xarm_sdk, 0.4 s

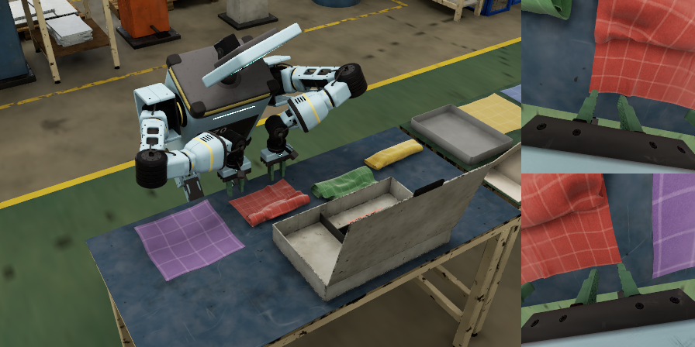R 332 -92 44, 0 1 -100, 0 -100 -1, 34. L 332 83 42, 0 1 -100, -1 -100 -1, 36. Base. Camera 1678 -792 1272, -68 41 -61, 52 85 -1
right.set_servo_cartesian([332.1, -92.2, 43.6, -179.7, 0.0, 0.2])
right.set_gripper_position(266)
left.set_servo_cartesian([332.2, 83.0, 42.2, -179.5, -0.2, -0.8])
left.set_gripper_position(280)
base.move(0.0, 0.0, 0.0)

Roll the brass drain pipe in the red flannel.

right.set_servo_cartesian([333.3, -89.8, 35.5, -179.7, 0.0, 0.2])
left.set_servo_cartesian([331.2, 84.1, 34.0, -179.5, -0.2, -0.8])
